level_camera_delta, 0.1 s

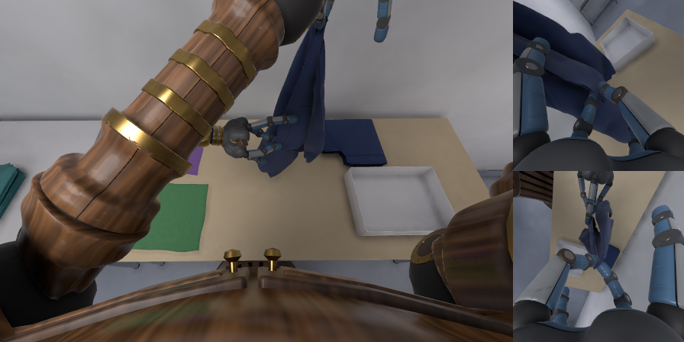R 130 224 461, 0 100 0, 44 0 90, 0, tips 0 -11 173, 122 0 175, 1 9 172, -116 0 177. L 62 563 401, 93 34 11, 12 0 -99, 0, tips 0 11 183, 116 0 177, 0 -8 183, -116 0 177. Base. Camera 1703, 0 89 47, 100 0 0

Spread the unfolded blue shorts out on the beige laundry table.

R500499500t500518487i500500499m499475480r500500500 L500500500t500461472i500500500m500552459r500500500
